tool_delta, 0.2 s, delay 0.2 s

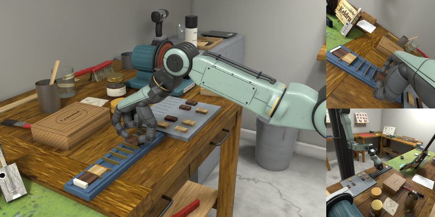R -86 417 723, -4 100 -7, -86 1 52, 19, tips 23 30 129, 23 81 131, 8 54 76, -13 52 68. Base. Camera 463, -1 41 91, 100 2 0

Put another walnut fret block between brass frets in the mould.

R585513508499502500485t500509496i502490496m500500500r500500501 B500500500
